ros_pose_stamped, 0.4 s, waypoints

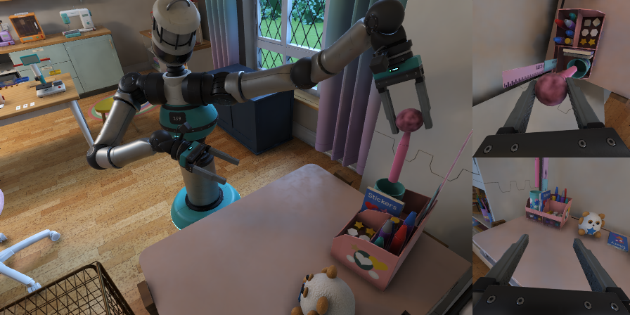R 324 253 170, 19 95 -26, 98 -19 1, 80. L 321 675 331, 30 37 -88, -35 -82 -46, 50. Camera 890 441 645, -78 -22 -59, -22 97 -8
right_pose: {position: {x: 0.3245, y: 0.2529, z: 0.1699}, orientation: {x: -0.610, y: -0.508, z: -0.472, w: 0.383}}
right_gripper: {position: 0.0800}
left_pose: {position: {x: 0.3206, y: 0.6748, z: 0.3314}, orientation: {x: -0.948, y: 0.207, z: -0.108, w: 0.218}}
left_gripper: {position: 0.0501}

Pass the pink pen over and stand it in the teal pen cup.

right_pose: {position: {x: 0.3244, y: 0.2527, z: 0.1697}, orientation: {x: -0.610, y: -0.508, z: -0.472, w: 0.384}}
left_pose: {position: {x: 0.3205, y: 0.6817, z: 0.2629}, orientation: {x: -0.950, y: 0.202, z: -0.107, w: 0.211}}
left_gripper: {position: 0.0426}
